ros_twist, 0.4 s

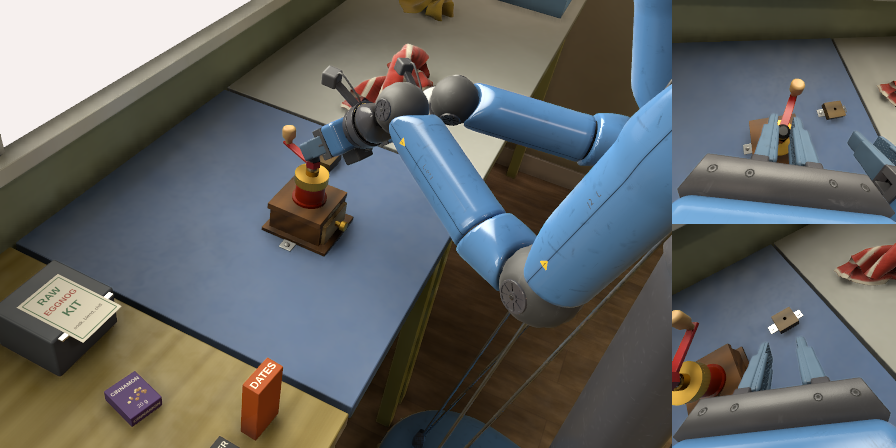R 390 -308 129, 56 -43 -71, -61 -79 0, 36. L 471 -181 166, 58 -40 -70, -57 -82 0, 19. Base. Camera 328 749 813, 7 -76 -65, -97 -19 11

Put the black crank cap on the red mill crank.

right_twist: {linear: {x: 0.000, y: 0.000, z: 0.000}, angular: {x: 0.00, y: 0.00, z: 0.00}}
right_gripper: {position: 0.036}
left_twist: {linear: {x: 0.000, y: 0.002, z: -0.015}, angular: {x: 0.00, y: 0.01, z: -0.02}}
left_gripper: {position: 0.000}
cmd_vel: {linear: {x: 0.000, y: 0.000}, angular: {z: 0.000}}
